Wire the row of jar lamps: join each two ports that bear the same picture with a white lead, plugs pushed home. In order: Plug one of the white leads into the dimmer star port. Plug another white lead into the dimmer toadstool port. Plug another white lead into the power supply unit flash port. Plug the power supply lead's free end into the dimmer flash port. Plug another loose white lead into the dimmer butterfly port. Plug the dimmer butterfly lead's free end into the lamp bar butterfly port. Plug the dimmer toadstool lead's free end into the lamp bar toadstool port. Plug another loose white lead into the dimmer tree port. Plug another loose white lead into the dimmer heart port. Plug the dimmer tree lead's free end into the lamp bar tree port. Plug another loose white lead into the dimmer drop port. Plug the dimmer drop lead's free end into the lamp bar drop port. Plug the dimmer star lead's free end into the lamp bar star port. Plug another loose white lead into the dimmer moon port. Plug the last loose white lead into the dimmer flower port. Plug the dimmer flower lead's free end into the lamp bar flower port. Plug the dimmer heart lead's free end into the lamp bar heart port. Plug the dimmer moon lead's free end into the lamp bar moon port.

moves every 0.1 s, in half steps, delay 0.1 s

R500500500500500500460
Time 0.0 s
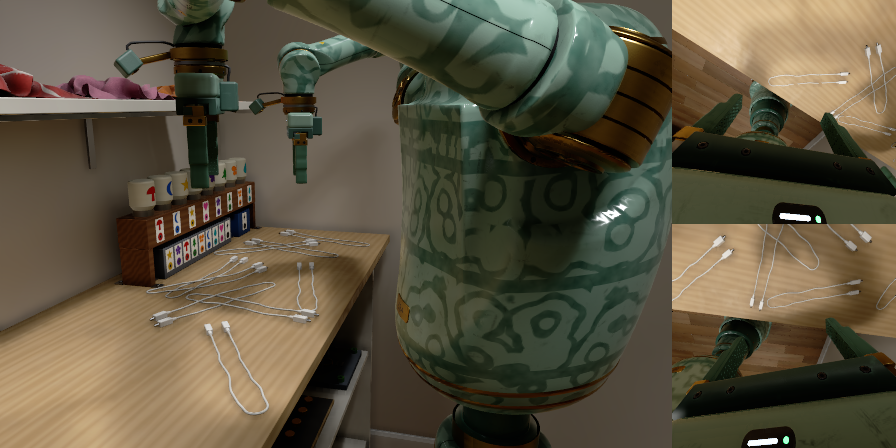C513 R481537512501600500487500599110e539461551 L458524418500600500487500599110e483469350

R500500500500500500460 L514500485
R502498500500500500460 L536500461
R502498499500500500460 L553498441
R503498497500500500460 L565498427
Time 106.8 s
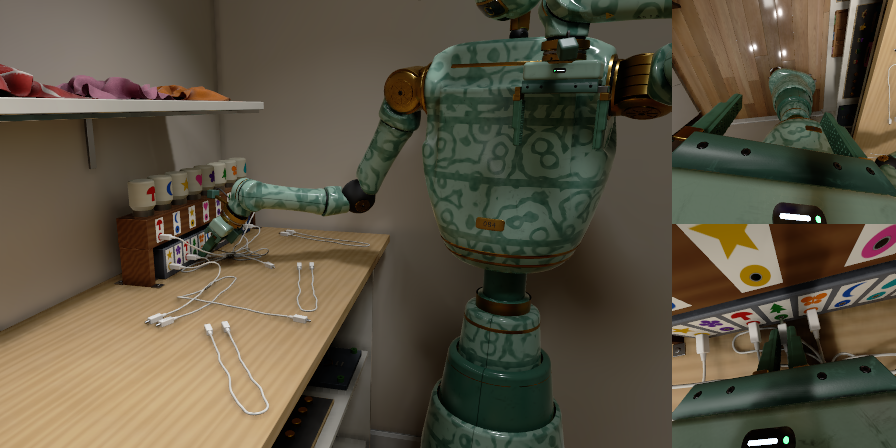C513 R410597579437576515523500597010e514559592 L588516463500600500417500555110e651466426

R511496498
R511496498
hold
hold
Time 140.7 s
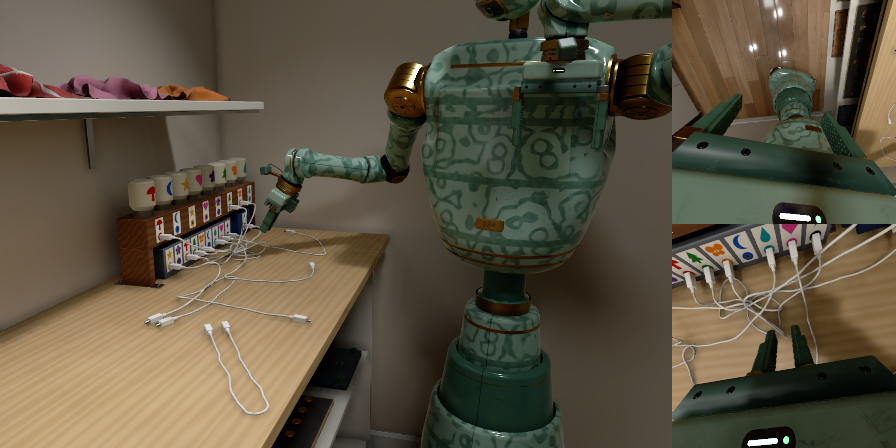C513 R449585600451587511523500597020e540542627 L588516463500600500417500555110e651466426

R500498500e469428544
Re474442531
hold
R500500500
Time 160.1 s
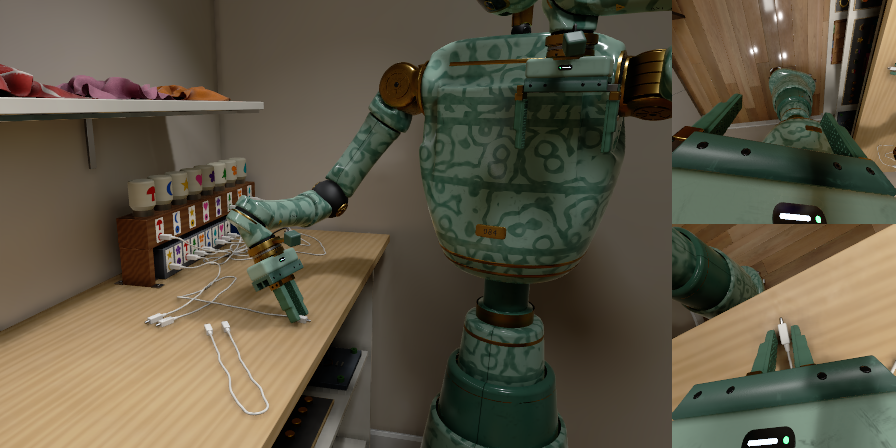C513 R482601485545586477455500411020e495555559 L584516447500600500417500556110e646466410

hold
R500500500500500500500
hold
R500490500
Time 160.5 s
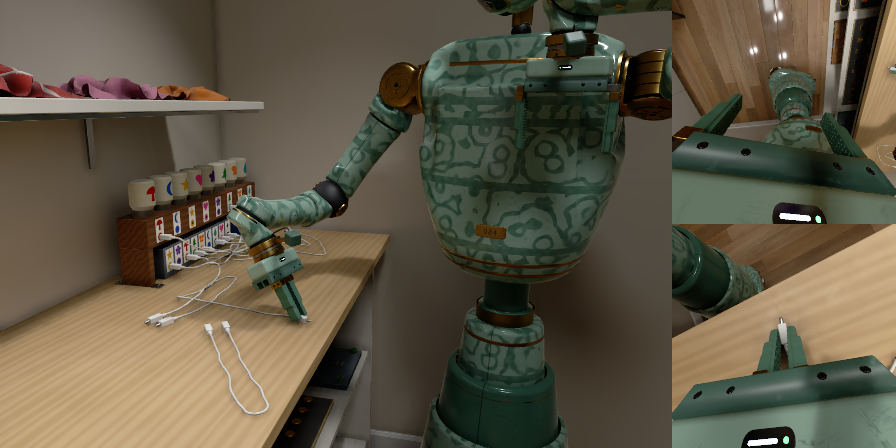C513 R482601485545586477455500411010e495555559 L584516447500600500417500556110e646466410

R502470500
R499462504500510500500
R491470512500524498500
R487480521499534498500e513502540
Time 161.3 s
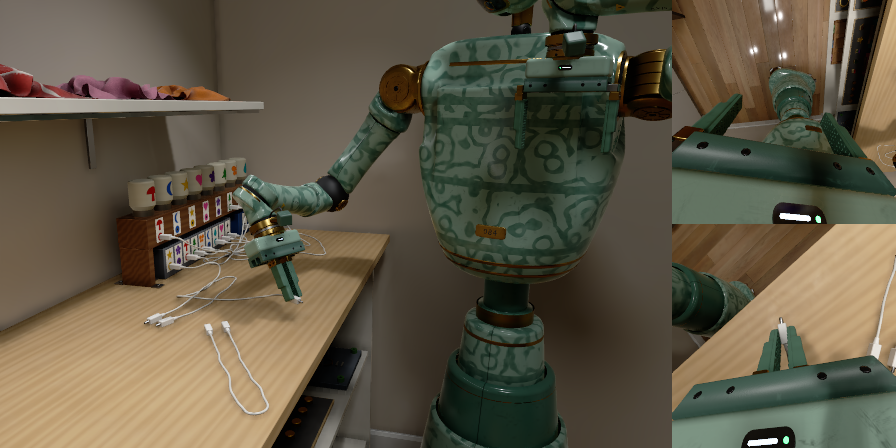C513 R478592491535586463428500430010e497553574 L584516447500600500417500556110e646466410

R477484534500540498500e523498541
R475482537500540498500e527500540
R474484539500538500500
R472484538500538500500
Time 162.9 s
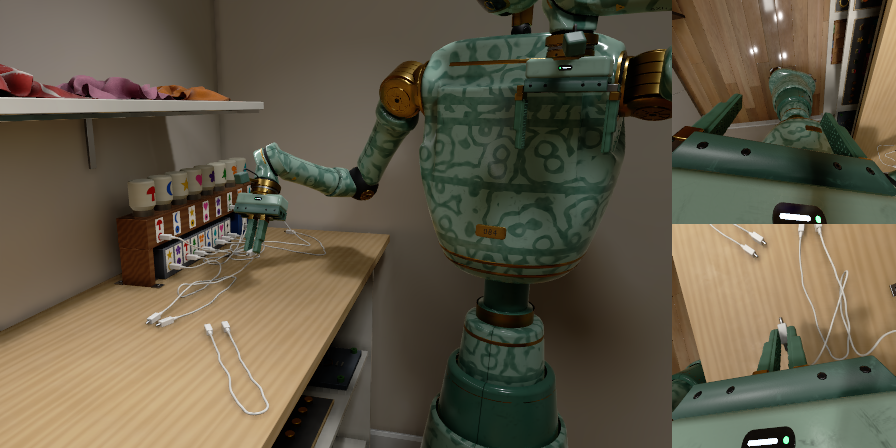C513 R452579527483586452406501535010e516551597 L584516447500600500417500556110e646466410

R461490552500538500500
R461490552500540502500e511504498
R462492553501540502500e509506496
R462492553502538500500e503504497
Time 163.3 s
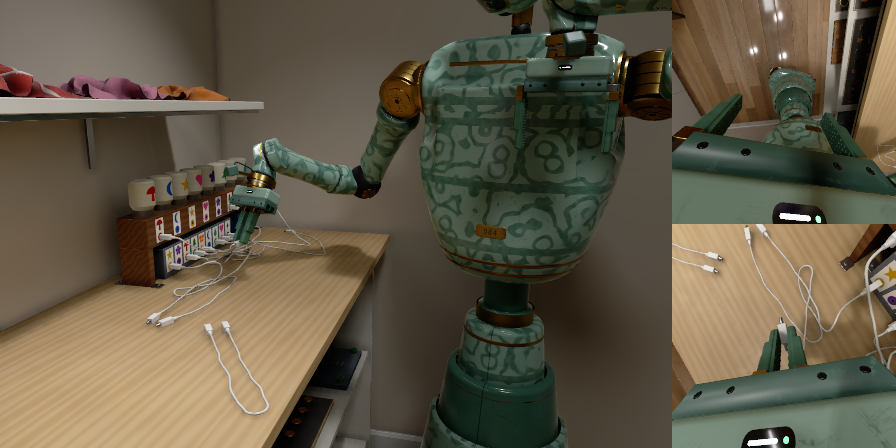C513 R443577538469586458420501560010e519551598 L584516447500600500417500556110e646466410

R461492552500538500500
R461494552500538500500
R463494551500538500500
R463494551500540500500
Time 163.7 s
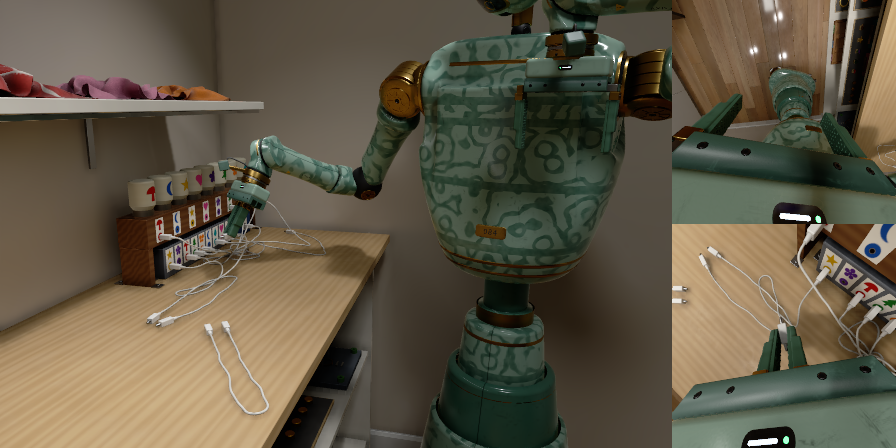C513 R434575550459586469441501581010e519551597 L584516447500600500417500556110e646466410

R463496549502538500500
R463496549502538500500e487506486
R466496547500538500500
R466498545500540500500
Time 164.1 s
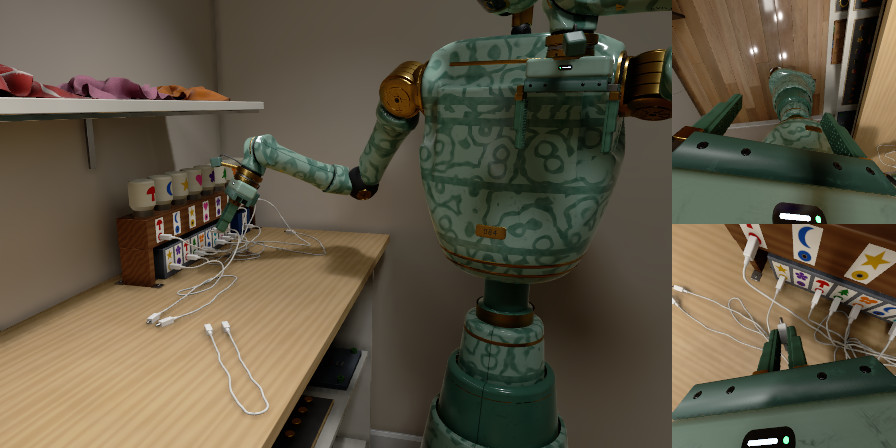C513 R426574560452586482466501594010e516551596 L584516447500600500417500556110e646466410

R469498544501538502500
R469500542501538502500
R470500540500540500500
R472500538500540500500
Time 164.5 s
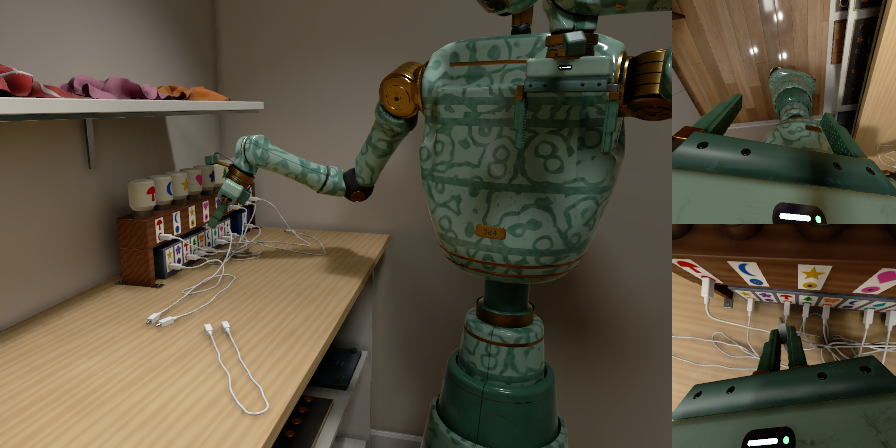C513 R418575571448586499499501600010e511552592 L584516447500600500417500556110e646466410

R475500535502538500500
R483502527502528500500
R493500513500514500500
hold
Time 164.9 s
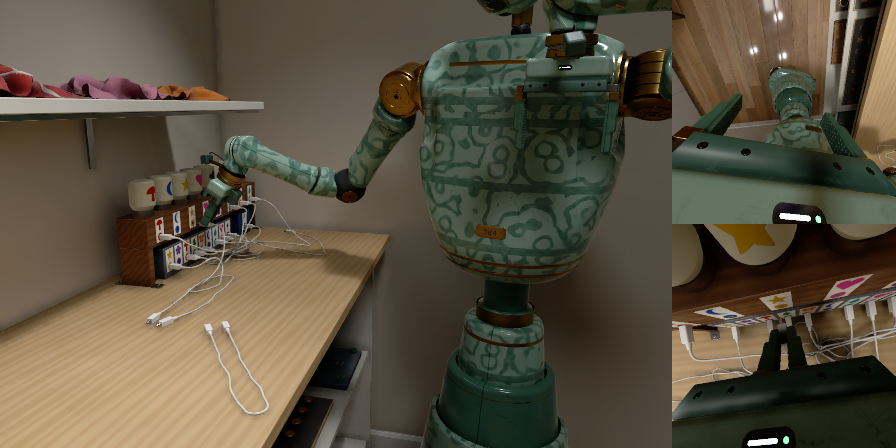C513 R413575578450586511523501597010e507552589 L584516447500600500417500556110e646466410

hold
hold
R494498501
R485498501502498500500
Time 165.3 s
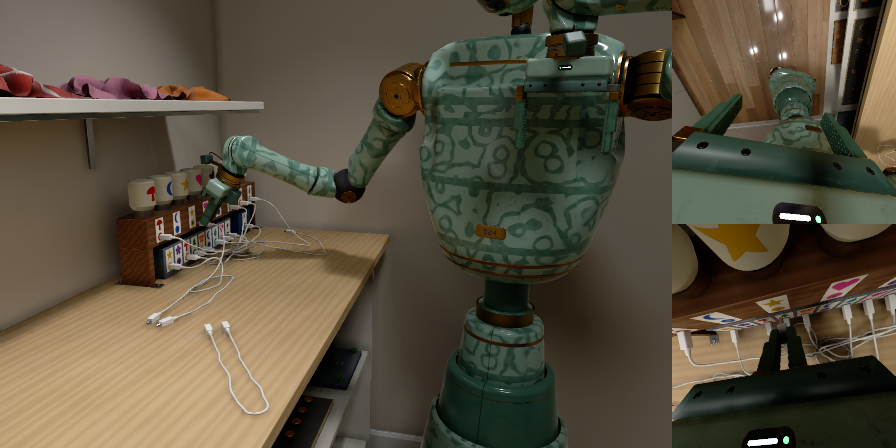C513 R413575578450586511523501597010e507552589 L584516447500600500417500556110e646466410

R483500502
R485500503
R485498504
R483498504
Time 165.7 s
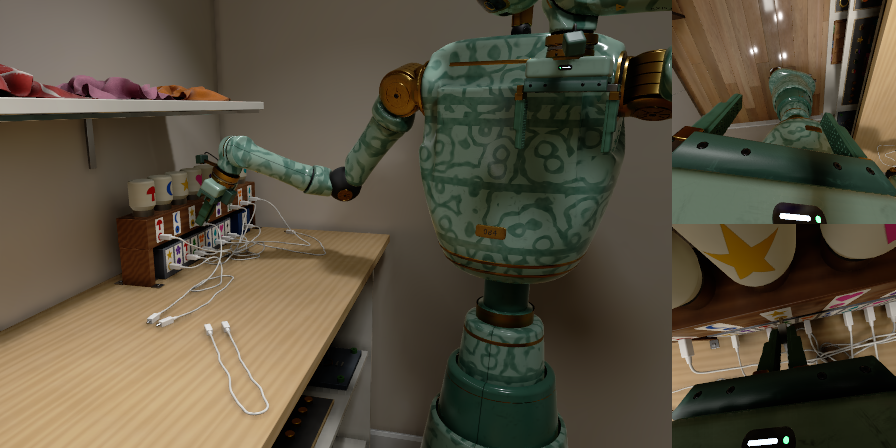C513 R410575578450586512523500597010e504550589 L584516447500600500417500556110e646466410

R476500505500500502500
R472500506501500506500
R474500506
R481500504
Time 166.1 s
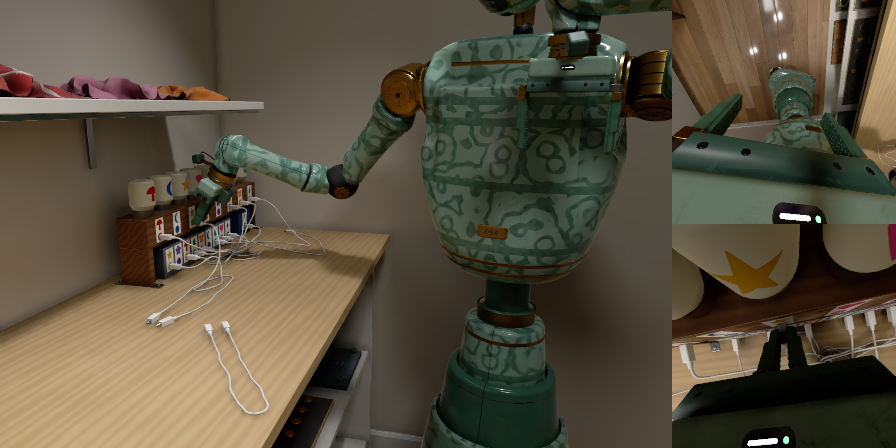C513 R408575579451586512523500597010e502549589 L585516447499600500417499556110e647466410

R491500502499500504500
R502500499
R504500499
hold
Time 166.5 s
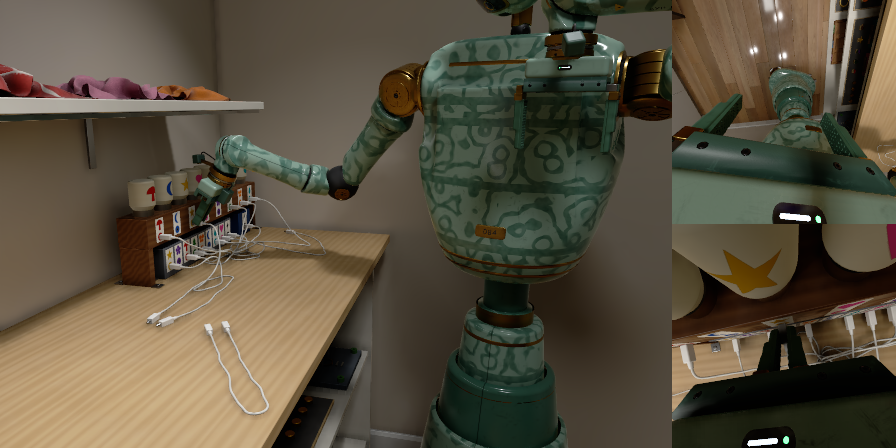C513 R408575579450586512523500597010e503550589 L584516447500600500417500556110e646466410

hold
R502498499500500498510
hold
hold
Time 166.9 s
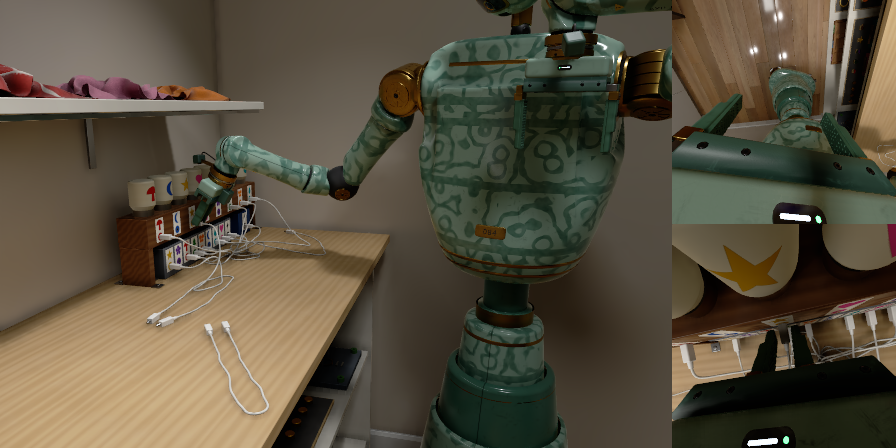C513 R408575578450586512523500597020e503550589 L584516447500600500417500556110e646466410

hold
R506488499
R517466496500500502500
R525464483500494502500
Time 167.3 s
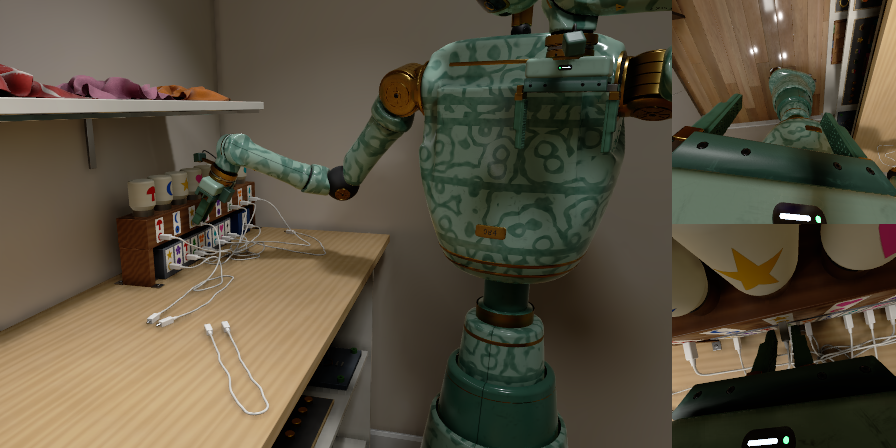C513 R409573578450586512523500597020e503550589 L584516447500600500417500556110e646466410

R521486464500486500500
R515512440500478500500
R515530413500472500500
R523524398500468498500
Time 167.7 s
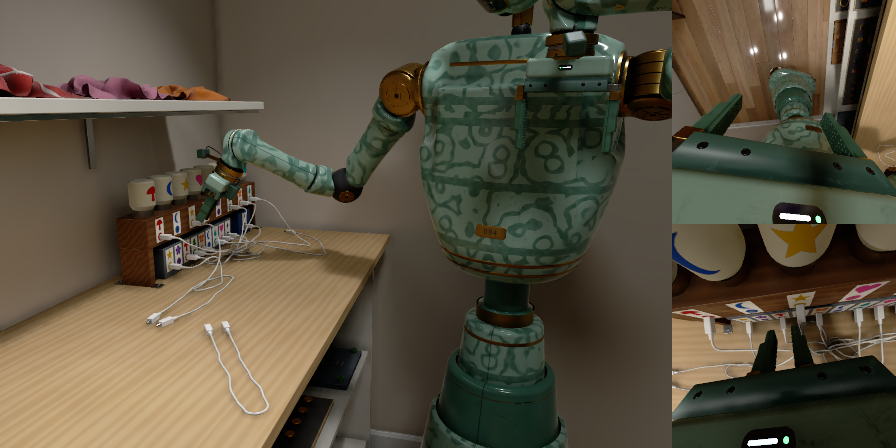C513 R414573565448585504508500600020e506552587 L584516447500600500417500556110e646466410

R534502395500466498500
R536488395498466500500
R534486395498466500500
R526494395500466500500
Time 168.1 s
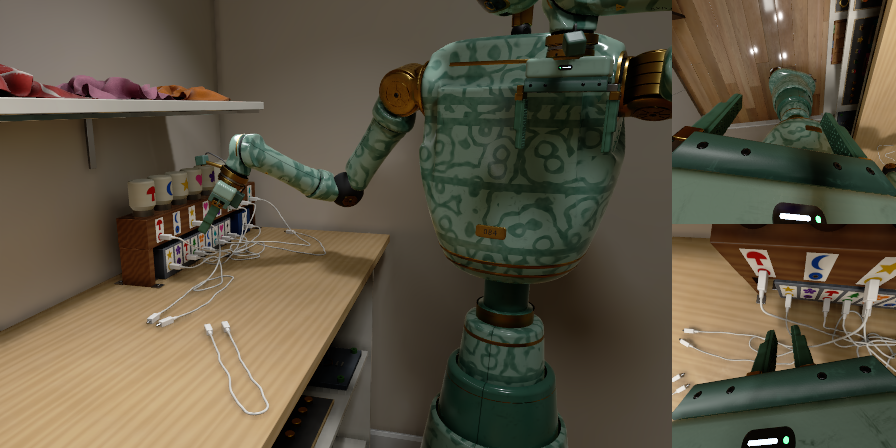C513 R421572543449586491483500599020e505554584 L584516447500600500417500556110e646466410

R517504395500464498500
R509514395499464498500
R502524398498462500500
R496532398500462500500
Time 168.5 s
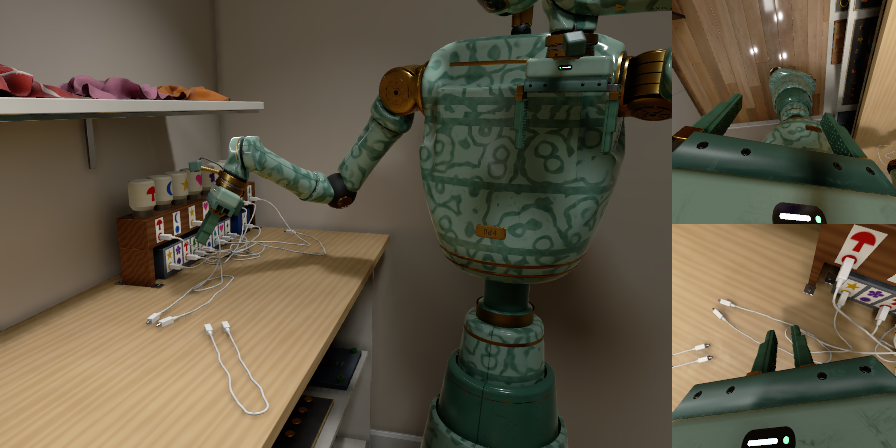C513 R424574523453586480461500592020e501553579 L584516447500600500417500556110e646466410

R492536399500462500500
R491538403498462500500
R488542406498462500500
R486542412500464500500
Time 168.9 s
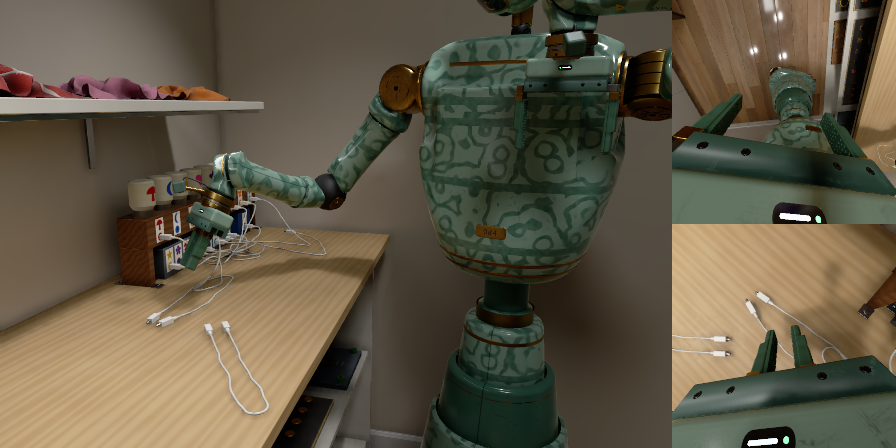C513 R422582502461586468437500577020e494553570 L584516447500600500417500556110e646466410

R487542417500464500500
R487538425498468500500
R489534436498474500500
R492522457500482500500
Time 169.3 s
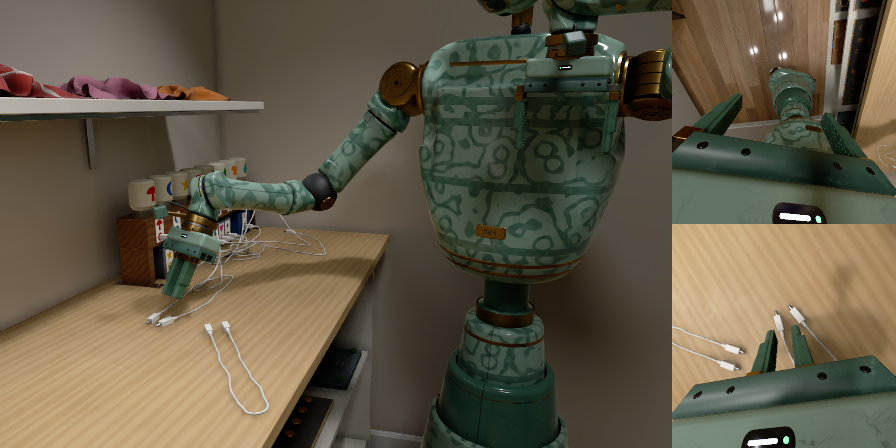C513 R419591484470587460420500560020e489551558 L584516447500600500417500556110e646466410

R496510481
hold
hold
hold
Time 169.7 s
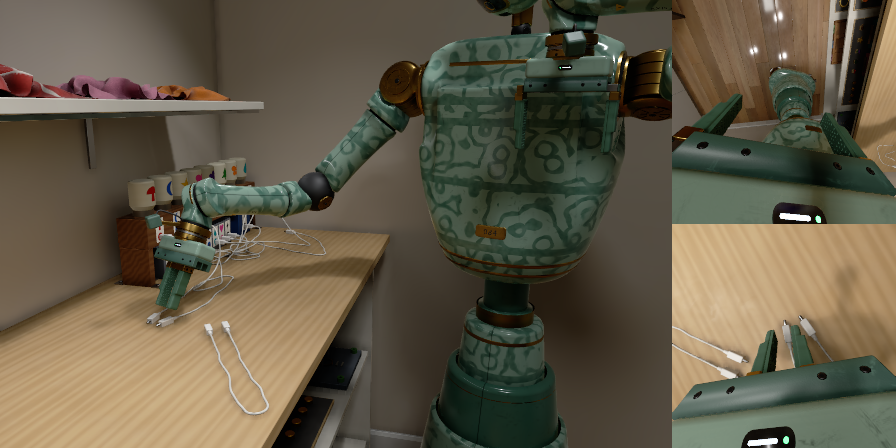C513 R419593480472587458416500555020e487549552 L584516447500600500417500556110e646466410

hold
R500514502498500500500
R499526504
R499528504
R500524502
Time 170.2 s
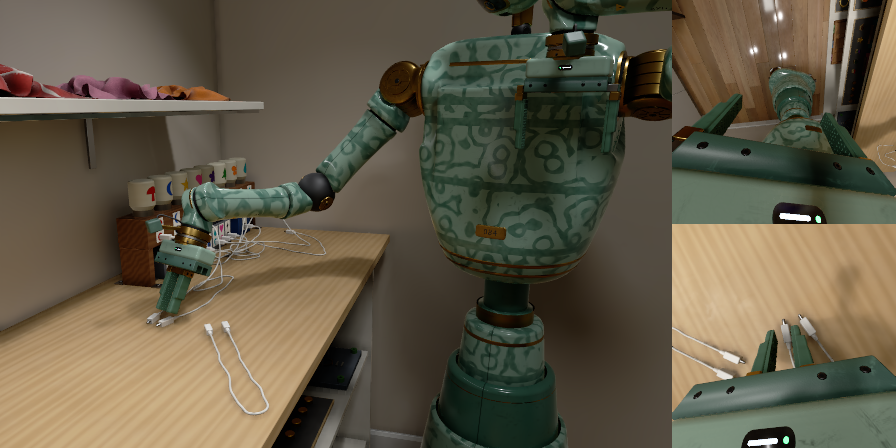C513 R418596481473586458416500555020e487550552 L584516447500600500417500556110e646466410

R500516500
R500510500
hold
R502502500
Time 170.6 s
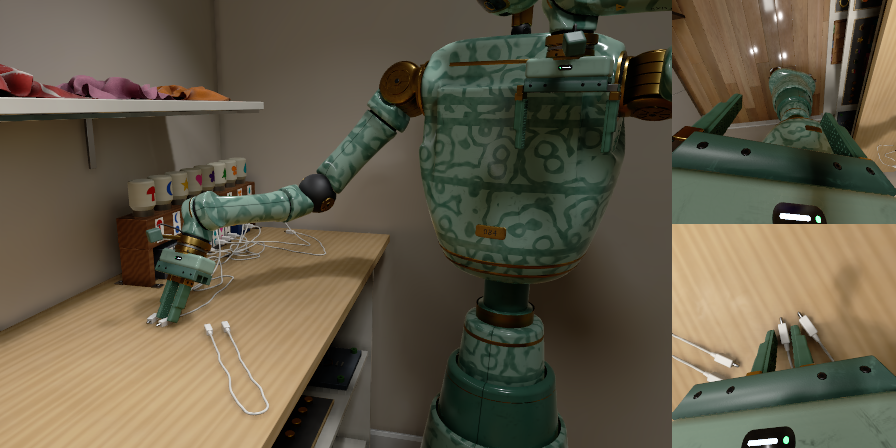C513 R418600481473586458416500555020e488550551 L584516447500600500417500556110e646466410

hold
hold
R500498502500500500479
hold
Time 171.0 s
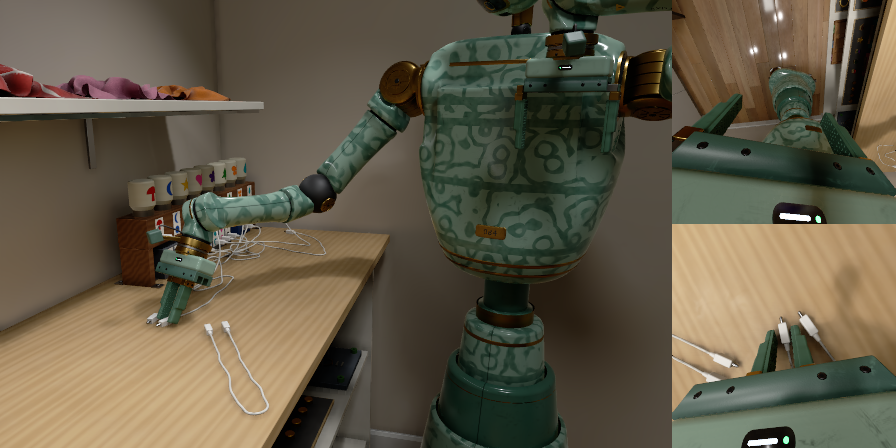C513 R418601481473586458416500555019e488551551 L584516447500600500417500556110e646466410

R500500500
hold
R502496500
R500480500
R499464504e499500504
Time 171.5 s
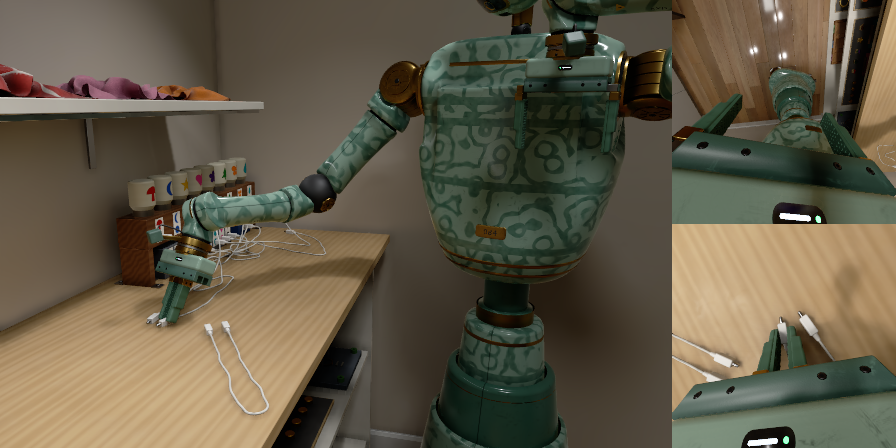C513 R419600481473586458416500555010e488551551 L584516447500600500417500556110e646466410

R502462519498506500500
R507470539498512500500
R507476555500516500500
R509482564500518500500
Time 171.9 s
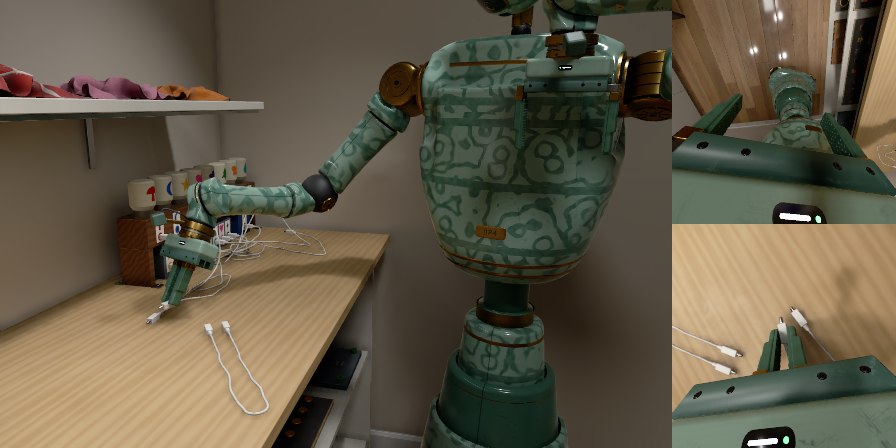C513 R419593486470586459420501560010e489551556 L584516447500600500417500556110e646466410

R510486568500520500500
R511488573500524500500
R513490575500526500500
R514490578500526500500
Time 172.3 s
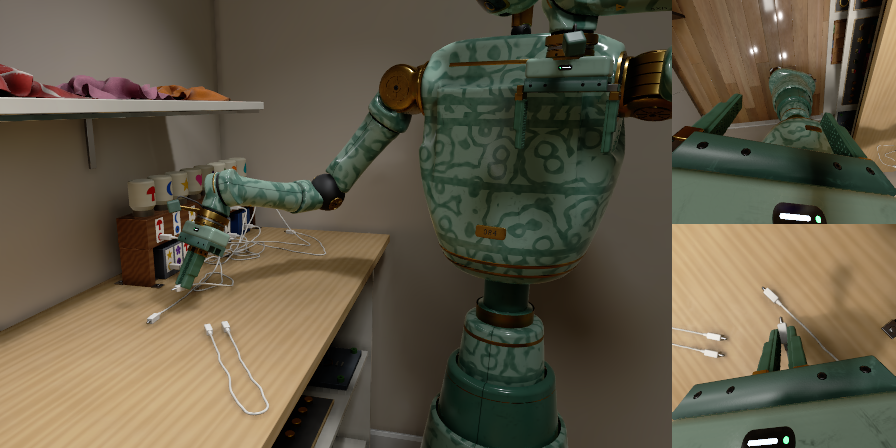C513 R421590501464586464431501572010e493552568 L584516447500600500417500556110e646466410

R514488579500526498500
R516488578500526498500e537506542
R518488578502524500500
R518486577502524500500
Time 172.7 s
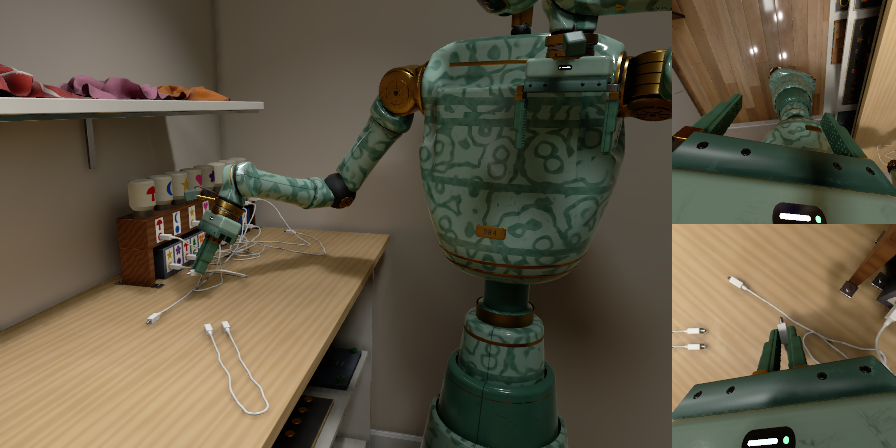C513 R425587520457586473448501585010e503554582 L584516447500600500417500556110e646466410

R521482575500526500500
R523482576500524500500
R523480576500524500500
R525478574500524498500
